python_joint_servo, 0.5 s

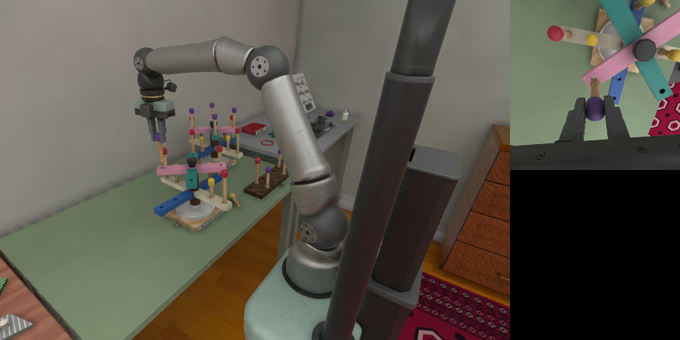R joints 16 27 26 74 -11 82 84, 593 13 302, -1 1 -100, -97 -25 1, 21. Torso joints 464. Base. Camera -98 526 618, 48 -75 -46, -83 -55 4
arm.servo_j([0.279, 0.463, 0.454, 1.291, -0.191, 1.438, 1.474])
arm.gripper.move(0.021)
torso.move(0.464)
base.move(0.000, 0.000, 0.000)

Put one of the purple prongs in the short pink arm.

arm.servo_j([0.303, 0.465, 0.485, 1.323, -0.207, 1.403, 1.487])
arm.gripper.move(0.000)
